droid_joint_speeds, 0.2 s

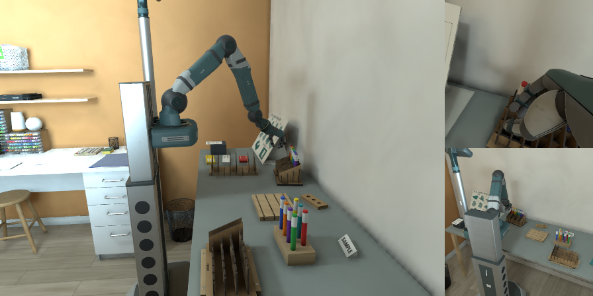R joints -14 41 120 -25 39, 588 166 160, 12 42 -90, 96 -28 0, 14, tips 16 32 125, 21 61 125, 4 61 125. Torso joints 748. Base. Camera 101 -1231 534, 13 96 -26, 99 -14 -2

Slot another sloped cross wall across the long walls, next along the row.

[-0.11, 0.04, -0.07, 0.03, 0.02, 0.86, 0.000, 0.000, 0.000, 0.000, 0.000, 0.000, 0.000, 0.000, 0.000, 0.000, 0.000, 0.000, 0.00]
